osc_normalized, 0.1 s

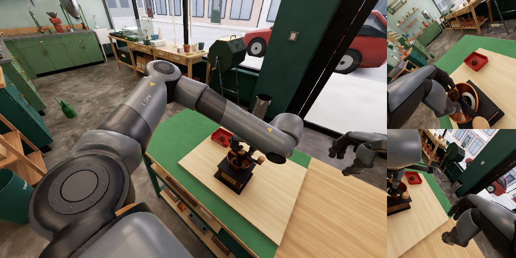R 568 -99 1137, 0 -1 -100, 90 44 -1, 42, tips 17 18 124, 26 75 125, 6 76 125, -13 40 67. L 529 159 1021, 1 -1 -100, -16 -99 1, 35, tips 17 -20 124, 26 -72 124, 6 -72 124, -13 -41 67. Camera 113 56 1469, 57 49 -66, 66 -75 0

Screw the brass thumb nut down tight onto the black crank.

[0.000, 0.000, 0.000, 0.000, 0.000, 0.000, 0.13, 0.000, 0.000, 0.000, 0.000, 0.000, 0.000, 0.000, 0.000, 0.000, 0.000, 0.000, 0.000, 0.000, 0.003, 0.001, 0.001, -0.003, -0.013, 0.40, 0.000, -0.015, 0.000, 0.001, 0.013, 0.000, 0.000, 0.013, 0.000, 0.000, 0.000, 0.000]
